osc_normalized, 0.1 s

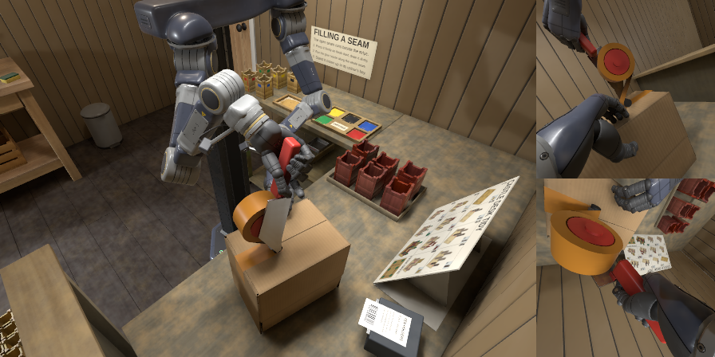R 566 -376 470, 92 -36 -19, 11 68 -73, 0, tips 50 73 95, 24 54 124, 5 30 80, -9 27 77, -19 29 75. L 416 -302 229, 26 -53 -80, -64 53 -56, 49, tips 14 -16 124, 21 -78 125, 4 -82 125, -13 -82 122, -27 -81 109. Base. Camera 789 -709 862, -50 54 -67, 76 65 -3

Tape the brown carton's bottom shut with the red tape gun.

[0.000, 0.000, 0.000, 0.000, 0.000, 0.000, 1.00, 0.000, 0.000, 0.000, 0.000, 0.000, 0.000, 0.000, 0.000, 0.000, 0.000, 0.000, 0.000, 0.000, 0.000, 0.000, 0.000, 0.000, 0.000, 0.000, 0.000, 0.000, 0.02, 0.000, 0.000, 0.000, 0.000, 0.000, 0.000, 0.000, 0.006, 0.000, 0.001, 0.008, -0.006, 0.000, 0.000, 0.000, 0.000, 0.000, 0.000]
